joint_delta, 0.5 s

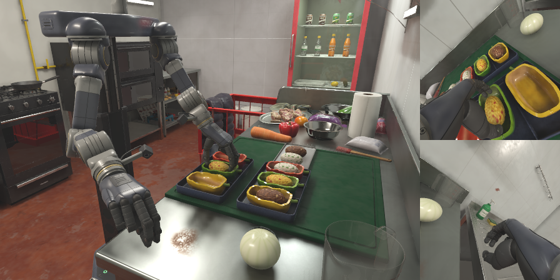R joints 61 34 -29 73 30 -36 -14, 585 -571 993, 46 -20 -86, 79 -36 50, 14, tips 15 32 124, 24 62 125, 6 61 125, -10 40 66, -21 39 60. L joints -23 46 -42 66 -3 -85 61, 524 -127 947, 0 1 -100, -100 -4 0, 72, tips 15 -4 124, 24 -91 125, 6 -90 125, -10 -42 58, -22 -41 53. Torso joints 671. Base. Camera 890 -904 1350, -43 83 -35, 89 46 -1

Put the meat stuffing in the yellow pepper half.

R499500500501499500501501t500500500i500500500m500500499r500500500l500500500 L546520521543518463441509t500505500i500497500m500496500r501503505l500501504 B500500500
